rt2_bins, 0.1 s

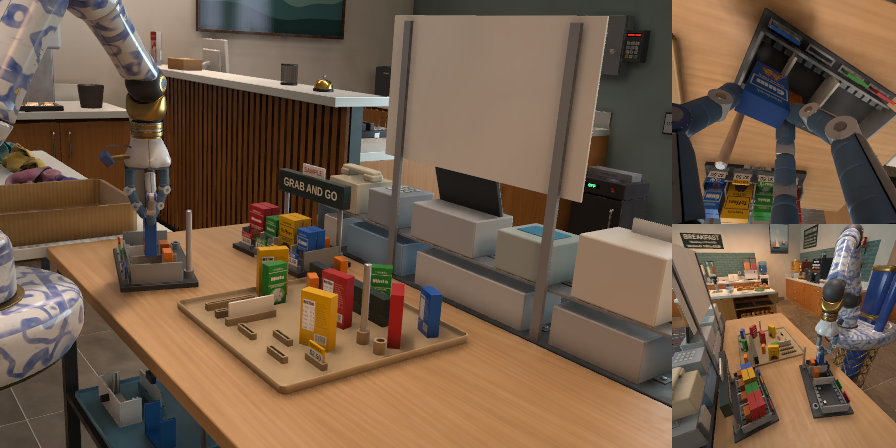R 424 240 147, 1 2 -100, 27 96 2, 27, tips 0 -47 147, 7 6 148, -7 6 148. Base. Camera -60 -1055 491, 57 78 -25, 81 -58 5

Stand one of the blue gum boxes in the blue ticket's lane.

0 129 126 123 127 127 129 233 128 128 128 128 128 128 128 128 128 128 128 128
